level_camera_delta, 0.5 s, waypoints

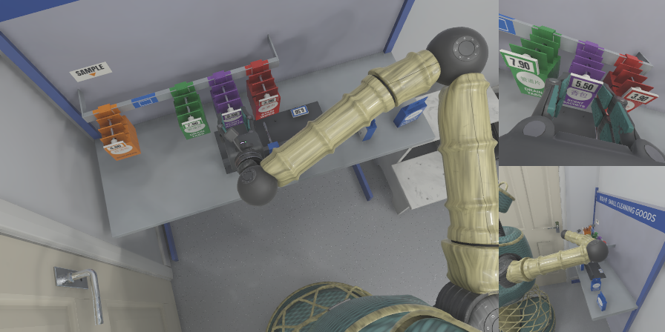R -88 901 449, -27 41 87, 96 0 29, 49. Camera 1115, -5 94 34, 100 5 0

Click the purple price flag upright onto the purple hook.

R498500508500500500490
